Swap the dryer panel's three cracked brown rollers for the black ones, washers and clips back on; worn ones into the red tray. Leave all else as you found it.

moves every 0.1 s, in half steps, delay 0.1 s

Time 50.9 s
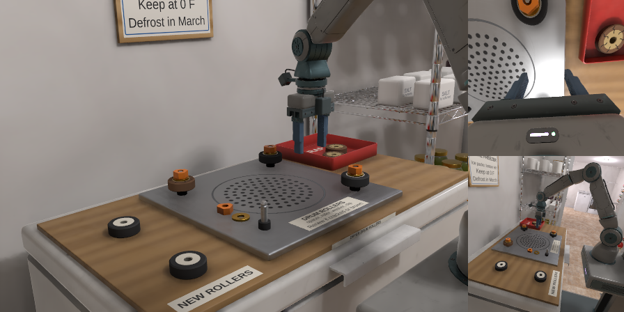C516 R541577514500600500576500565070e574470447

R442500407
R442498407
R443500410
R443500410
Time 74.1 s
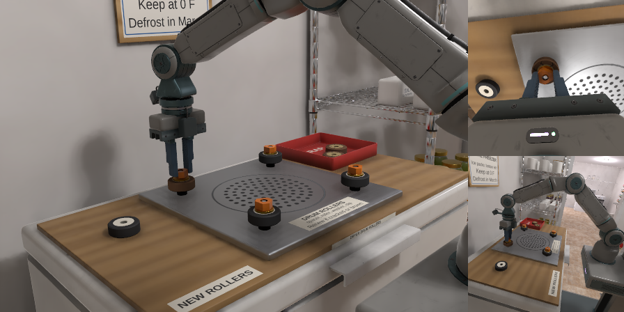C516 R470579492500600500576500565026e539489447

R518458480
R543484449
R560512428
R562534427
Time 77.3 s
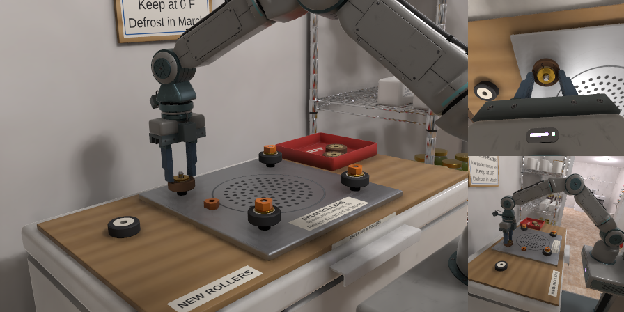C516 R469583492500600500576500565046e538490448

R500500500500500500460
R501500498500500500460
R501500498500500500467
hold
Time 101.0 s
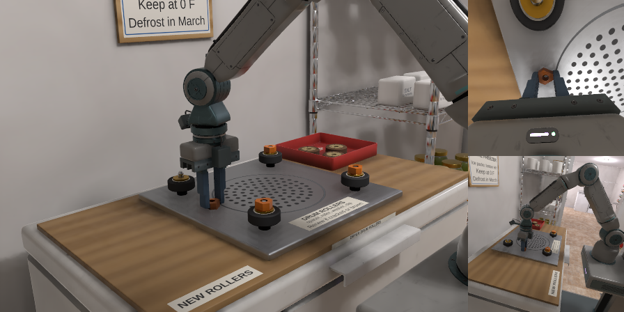C516 R487591472500600500576500565027e547477438

R499492502
R497482503
R491466509
R485452517e511496505
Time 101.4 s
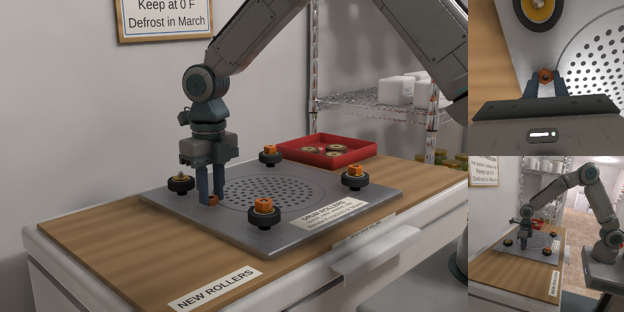C516 R486588472500600500576500565026e548476438

R474446532
R461448550
R450460561
R446480565
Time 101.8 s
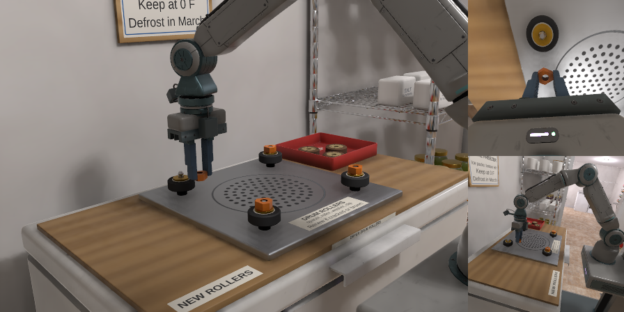C516 R479577480500600500576500565026e548477440

R453496558500500500500
R465504543
R479504526
R491502509
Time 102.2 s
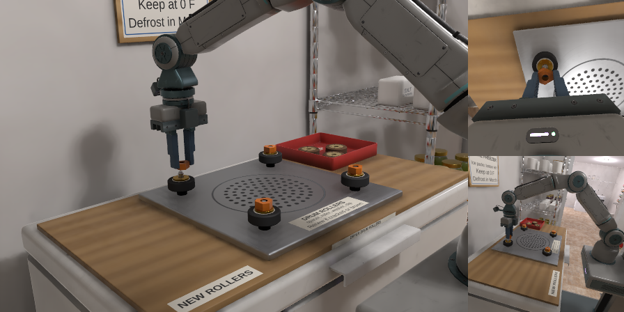C516 R470576491500600500576500565026e541487447

hold
hold
hold
R500508500
R499516502
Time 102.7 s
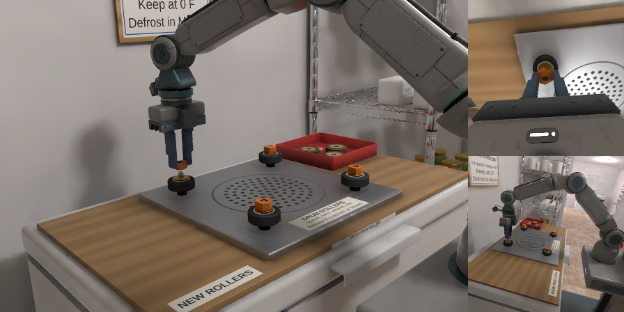C516 R470576492500600500576500565026e540488447

R499524502
R500530500
R500532500
R500532500
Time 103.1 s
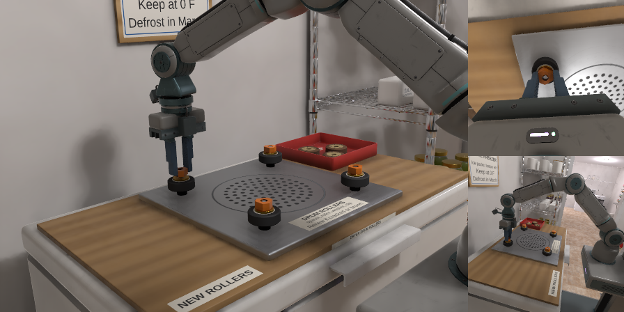C516 R470581492500600500576500565026e539490448

R497534501
hold
hold
R499514502
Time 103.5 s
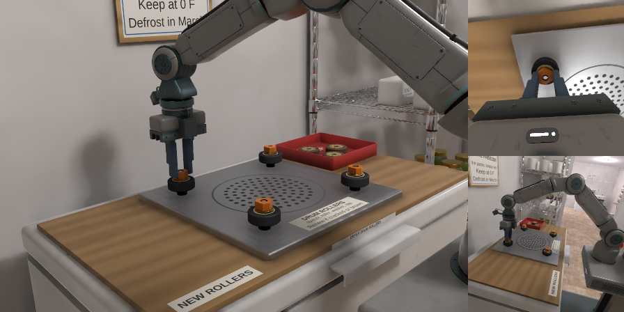C516 R470581492499600500576500565026e539490448

R499500502
R499496502
hold
hold
R497496501500500500534
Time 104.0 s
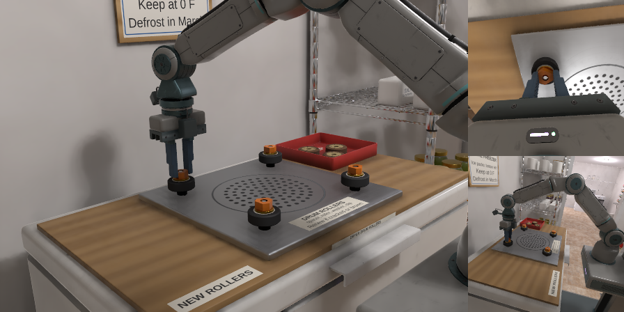C516 R470581492500600500576500565026e539490448

hold
R500496500
hold
R503486499
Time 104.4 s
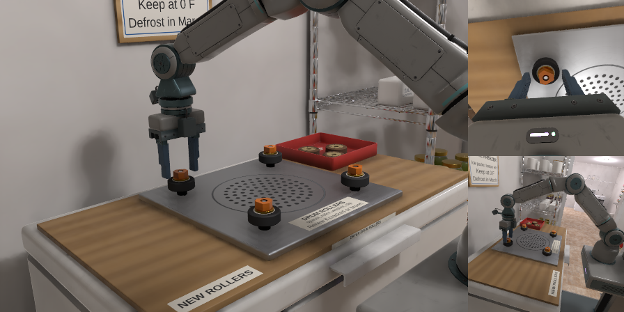C516 R469581492500600500576500565060e539490448

R503464497
R506434492
R510410487
R518398480
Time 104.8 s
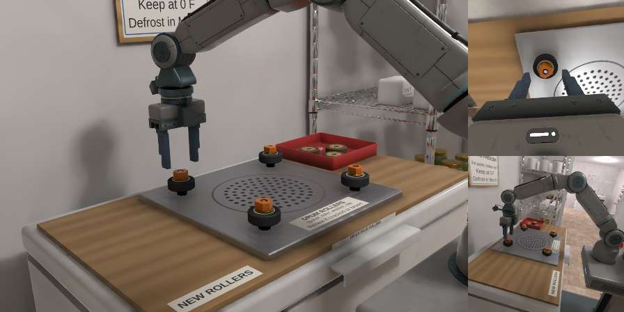C516 R470573491500600500576500565060e541486446

R528398469
R534416460
R538446456
R531474466
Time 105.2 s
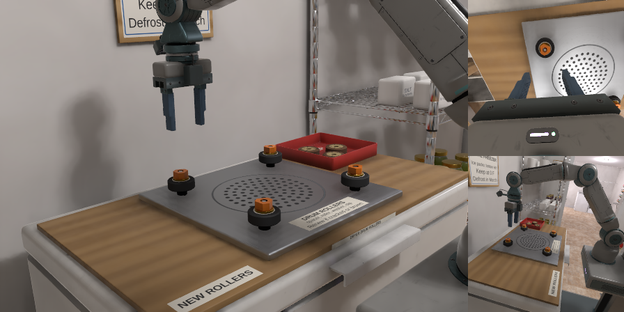C516 R475552485499600500576500565060e549476439

R516490483
hold
hold
hold
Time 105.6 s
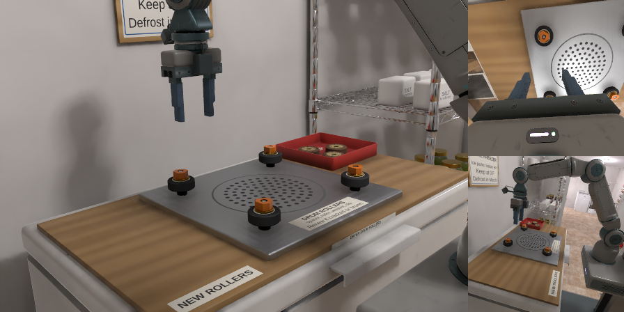C516 R479549481500600500576500565060e553472435

hold
hold
hold
hold
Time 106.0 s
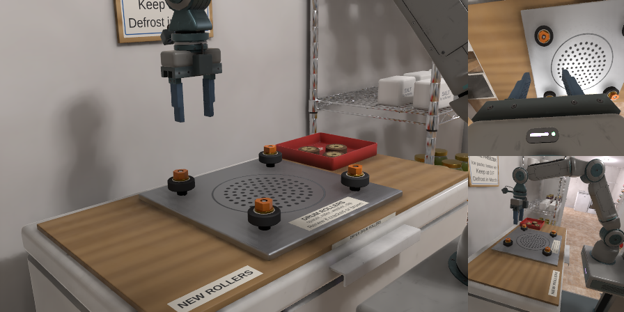C516 R479549481500600500576500565060e553472435

hold
hold
hold
hold
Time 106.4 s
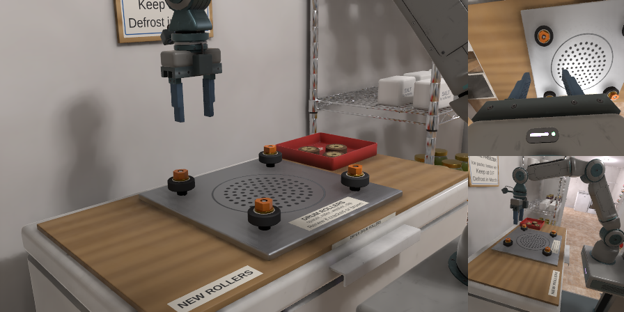C516 R479549481500600500576500565060e553472435

done
